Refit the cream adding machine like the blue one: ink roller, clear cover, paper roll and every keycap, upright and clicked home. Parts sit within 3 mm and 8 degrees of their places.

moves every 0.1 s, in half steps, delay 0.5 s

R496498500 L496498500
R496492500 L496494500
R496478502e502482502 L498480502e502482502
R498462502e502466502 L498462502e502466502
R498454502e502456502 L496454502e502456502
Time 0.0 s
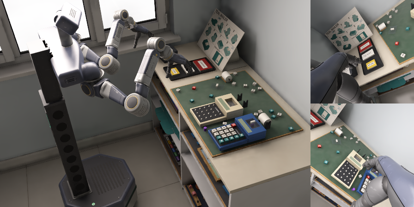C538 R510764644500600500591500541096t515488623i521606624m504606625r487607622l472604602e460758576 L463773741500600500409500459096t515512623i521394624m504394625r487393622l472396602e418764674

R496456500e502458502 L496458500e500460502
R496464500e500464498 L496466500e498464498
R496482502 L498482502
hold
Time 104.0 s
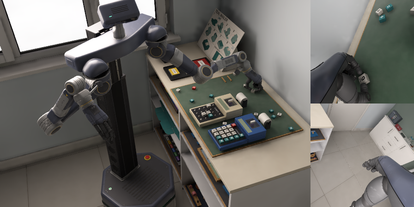C538 R422773551500600500574500432096t515488623i521606624m504606625r487607622l472604602e354781578 L628849707500600500413500550012t517473607i517434608m506457574r490460566l479461560e546792678

L500492500t501493496i502508495m500500497r500500497l501500497
L498482500t501492496m500500497r500500497
L490464494500492500500t500492496i502510495m500500497r500500497l501500497
L477450487500480500500m500500497r500500497
L461444472500464500500m500500497r500500497l500500498
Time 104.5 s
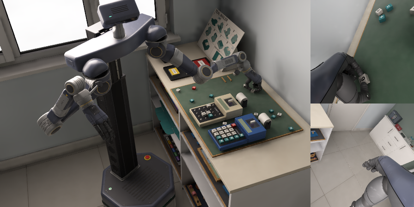C538 R422773551500600500574500432096t515488623i521606624m504606625r487607622l472604602e354781578 L628849707500600500413500550008t517471607i518439609m507457574r490460566l479461560e546792678

L446442460500448500500m500500497r500500497l500500498e446520404
L434442451500436502500e429518395
L426442447500430502500m500500497r500499497l500499498e418514399
L426444447500428502500e412506410
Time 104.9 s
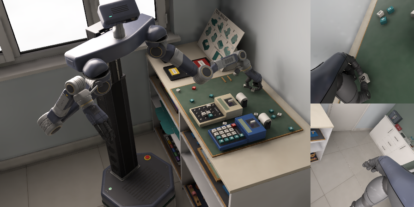C538 R423773551500600500574500432096t515488623i521606624m504606625r487607622l472604602e354781578 L627845706500600500412500548007t518470607i518438608m507457571r490460563l479461557e545792676

L426452447500426502500m500500497l500499498e412500420
L426472447500426502500e409498432
L426488447500426502500m500499498r499499499l500499499e411496444
L428496447500426502500
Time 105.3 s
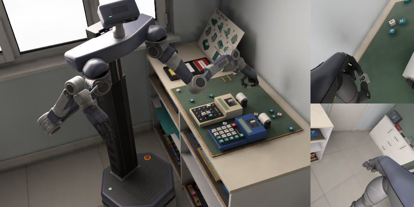C538 R422773551500600500574500432096t515488623i521606624m504606625r487607622l472604602e354781578 L617833698500600500401500514007t518470607i518438608m507456567r490460559l479461554e534796657

L428500445500428502500
L428500447500428502500m500499500r500498499l500499499
L428502447500426502500
L428506447500426502500
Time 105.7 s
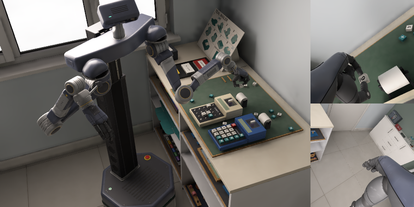C538 R422773551500600500574500432096t515488623i521606624m504606625r487607622l472604602e354781578 L601823686500600500408500460007t518470607i518438608m507456564r490459557l479460552e514798639

L428516447500426502500
L428534447500428502500e477480483
L430548449500430504500e483480485
L440552457500438504500e491478484
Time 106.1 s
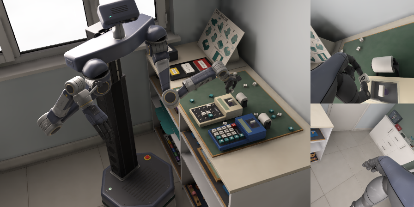C538 R422773551500600500574500432096t515488623i521606624m504606625r487607622l472604602e354781578 L585822674501600499442500418008t518470607i518438608m507455563r490458556l478459551e498796632

L454550466500452502500e495470480
L471534477498470502500e497476484
L485518489498486502500e502488494
L494508498500494502500
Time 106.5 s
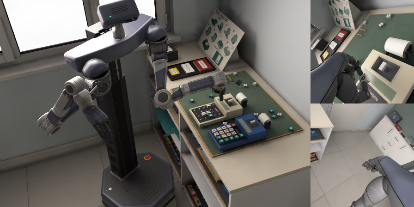C538 R422773551500600500574500432096t515488623i521606624m504606625r487607622l472604602e354781578 L571825664501600500487500401008t518470607i518438608m507455563r490457556l478458550e490793628

hold
hold
hold
L500498502
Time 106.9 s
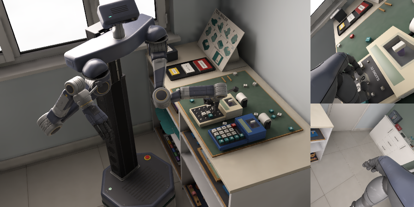C538 R422773551500600500574500432096t515488623i521606624m504606625r487607622l472604602e354781578 L559836654501600500529500404008t518470607i518438608m507455563r490457556l478458550e488788625

hold
hold
L502500504
hold
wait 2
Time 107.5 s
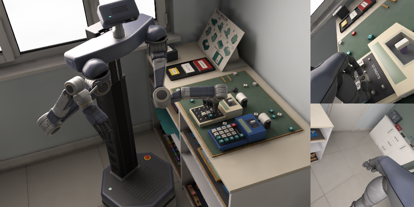C538 R422773551500600500574500432096t515488623i521606624m504606625r487607622l472604602e354781578 L558837654500600500532500405008t518470607i518438608m507455563r490457556l478458550e488788625

L498502502500502500500
L498506502500504500500
L498510502
L498512502
L498512502
L500510502
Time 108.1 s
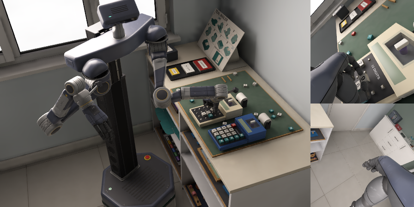C538 R422773551500600500574500432096t515488623i521606624m504606625r487607622l472604602e354781578 L558837654500600500532500405008t518470607i518438608m507455563r490457556l478458550e489788625

L500508502
L500508504
L500508504
L500506502
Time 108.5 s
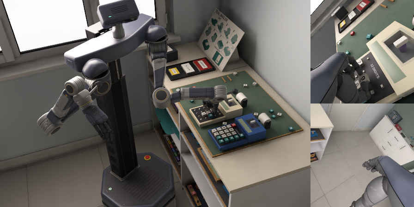C538 R422773551500600500574500432096t515488623i521606624m504606625r487607622l472604602e354781578 L558839654500600501530501405008t518470607i518438608m507455563r490457556l478458550e488789625

hold
hold
Lt500496498i501505498
L500498504t499500500i500501500
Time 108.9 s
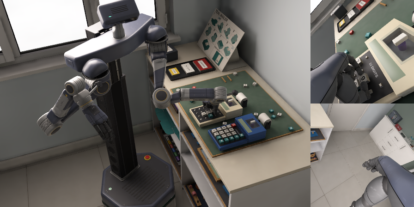C538 R422773551500600500574500432096t515488623i521606624m504606625r487607622l472604602e354781578 L558840654500600500530500405008t518470607i518438608m507455563r490457556l478458550e488790626

L500494504t500502500i500499500
L500490502500502500500t500503501i500497500
L502486502498504500500t500505501i499496499
L510484502498510500500t499507499i499491499m500501503r500501502l500501501
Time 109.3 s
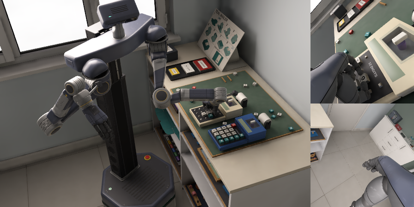C538 R422773551500600500574500432096t515488623i521606624m504606625r487607622l472604602e354781578 L558841654500600500530500405008t518470607i518438608m507455563r490457556l478458550e488790626

L528472499500524502500t499505499m500502507r500504504l501502505
L546462496500540502500t499502499i499495500m500502507r500501505l500502504e514490495
L564460493498556504500m500501507r500501503l501502506e518490495
L576466493500568504500m500500505r500499504e522496499
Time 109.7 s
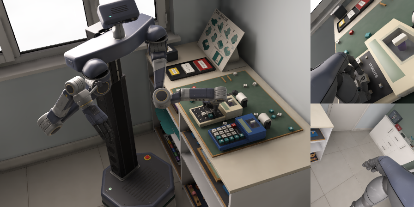C538 R422773551500600500574500432096t515488623i521606624m504606625r487607622l472604602e354781578 L558840654500600500530501405011t518471607i518437609m507455563r490457556l478458550e488790626

L582478492500572504500l501500504e522502503
L584490492500574504500r500499503l500500502e524506507
L584498490502576504500r500500502l500500502e526508509
L582500490504576504500e528506509
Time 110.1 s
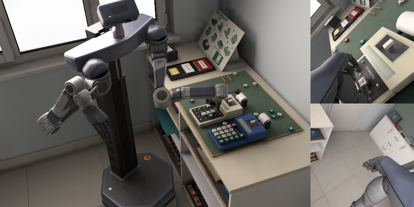C538 R422773551500600500574500432096t515488623i521606624m504606625r487607622l472604602e354781578 L564835653499600500512500401020t517478607i517429608m507457569r490460560l478460554e489789625

L582500490504574504500r500501501e534502509
L584500490502574502500r500501501e538498508
L584502490502576502500e544494510
L582500490504576500500e551492512
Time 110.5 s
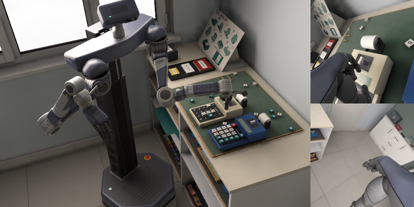C538 R422773551500600500574500432096t515488623i521606624m504606625r487607622l472604602e354781578 L581829651495600502461500408020t517477607i517428608m507457574r490459564l479461559e495788626

L582500490504576500500r500500501e557488516
L582504490504576500500e565486521
L582514490504574498500e571488529
L582524490504574496500e576490541
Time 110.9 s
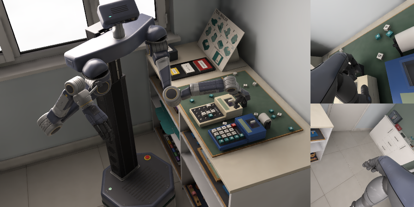C538 R422773551500600500574500432096t515488623i521606624m504606625r487607622l472604602e354781578 L599829649494599509418500443020t517477607i517428608m507457574r490459565l478461560e502788627

L580540493504574496500e583492556
L578552493502572498500e587490572
L566552493502562498500e581488577
L552546494500550496500e569486575
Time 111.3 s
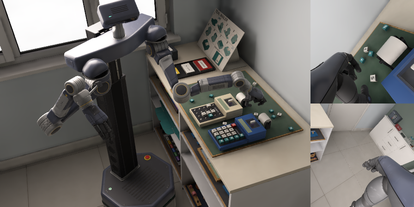C538 R422773551500600500574500432096t515488623i521606624m504606625r487607622l472604602e354781578 L617830647498599515400499497020t517477607i517428608m507457574r490460566l479461560e515786631

L530530495498532496500
L512514497498516498500
L502504498
hold
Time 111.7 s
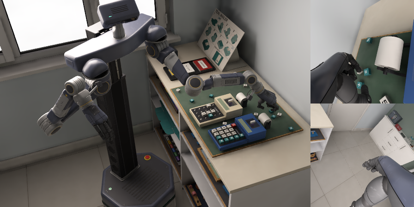C538 R422773551500600500574500432096t515488623i521606624m504606625r487607622l472604602e354781578 L635838645509598518413499549020t517477607i517428608m507457574r490460566l479461560e533783643

L498500500
hold
hold
hold
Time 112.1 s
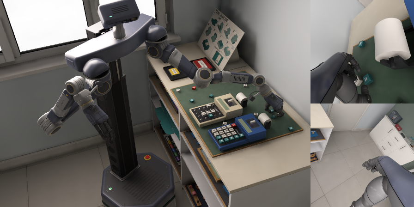C538 R423773551500600500574500432096t515488623i521606624m504606625r487607622l472604602e354781578 L643844644514598516428499569020t517477607i517428608m507457574r490460566l479461560e543781654

hold
L496500500
hold
hold
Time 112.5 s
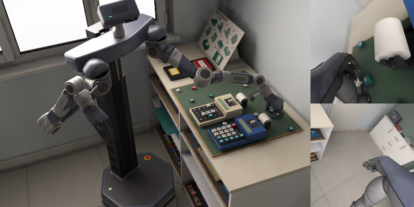C538 R422773551500600500574500432096t515488623i521606624m504606625r487607622l472604602e354781578 L643845643515598515429500570020t517477607i517428608m507457574r490460566l479461560e544781655

hold
L502508504t501495500i501505500
L502516504
L500516504i500505500
L500512502t500498500i500505500
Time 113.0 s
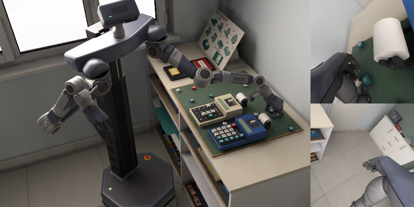C538 R422773551500600500574500432096t515488623i521606624m504606625r487607622l472604602e354781578 L643845643515598515429500570020t517477607i517428608m507457574r490460566l479461560e543781654

Li501505500
L498500502t500499500i501505500
Lt500497500i501505500
Lt500496500i500505500
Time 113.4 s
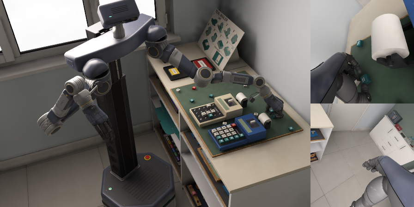C538 R422773551500600500574500432096t515488623i521606624m504606625r487607622l472604602e354781578 L643847643514598515429500570013t518473607i518433608m507457574r490460566l479461560e544781656

Lt500499499i500502499
Lt501496498i501505497m500500498r500500498l500500498
L498492502t501493496i502508495m500500497r500500497l501500497
L496482502t500492496m500500497
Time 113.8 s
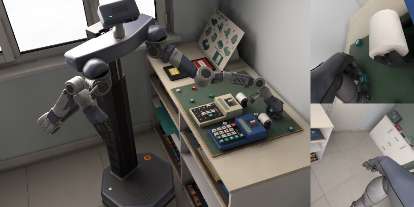C538 R422773551500600500574500432096t515488623i521606624m504606625r487607622l472604602e354781578 L644849644514598515429500570009t518472607i518438608m507457574r490460566l479461560e545782657

L486464501500502500500t500491496i502510495m500500497r500500497l501499497
L470450501500504500500m500500497r500500497
L442442503500508500500m500500497l501500498
L418442504500510500500m500500497r500500497l500500498e439510433
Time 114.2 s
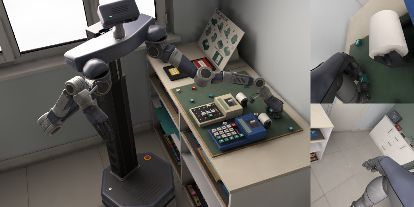C538 R422773551500600500574500432096t515488623i521606624m504606625r487607622l472604602e354781578 L643849644514598515429500570008t518471607i518439608m507457573r490460565l478461559e544782657

L402442504500512500500e431510435
L392444507500514502500m500500497r500500497l500500498
L390446507500514502500
L390454505500514502500m500500497r500499498l500499498
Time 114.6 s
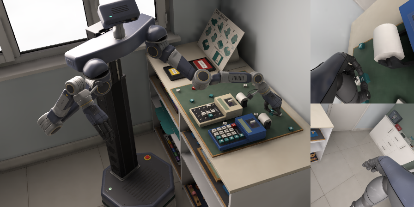C538 R422773551500600500574500432096t515488623i521606624m504606625r487607622l472604602e354781578 L639840644515598514430500572007t518470607i519439608m507457569r490460562l479460556e541782651

L390472505500514502500e433518471
L390488507500514502500e431522479
L390496507500514502500m500498499r499499499l500499499e427526487
L390500507500514504500e426528493
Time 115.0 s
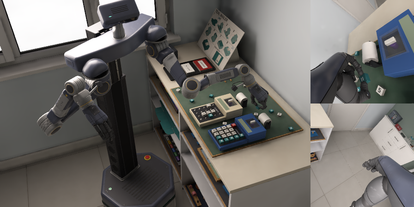C538 R422773551500600500574500432096t515488623i521606624m504606625r487607622l472604602e354781578 L618828644517598513437501578007t518470607i519439609m507457565r490460559l479460553e526785637

L390502507500514504500e424528499
L390504507500514502500r500499499e420528503
L390510507500514502500e414526510
L390520505500514502500e407524516
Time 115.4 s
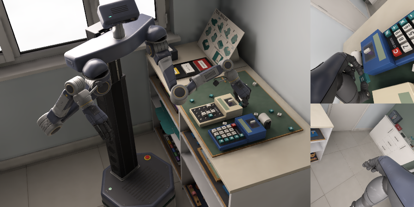C538 R422773551500600500574500432096t515488623i521606624m504606625r487607622l472604602e354781578 L597822645519598511445501583007t518470607i519439609m507457563r491459557l479459552e510790631

L392536505500514502500e393520525
L396550507500514502500e387510529
L410552506500512502500
L428548505500510502500
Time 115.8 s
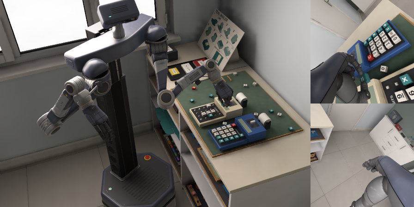C538 R422773551500600500574500432096t515488623i521606624m504606625r487607622l472604602e354781578 L570822646520598509455501589008t518470607i519439609m507455563r490458556l478459551e493796631

L454534504
L478520503500502502500
hold
L498502502
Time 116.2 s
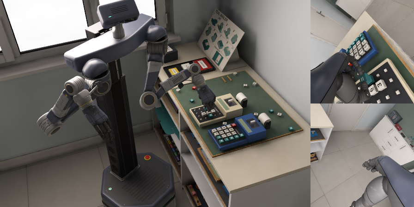C538 R422773551500600500574500432096t515488623i521606624m504606625r487607622l472604602e354781578 L547830646521598507464501593008t518470607i519439609m507455563r490458556l478459551e469800635

L500500504
hold
hold
L502506504
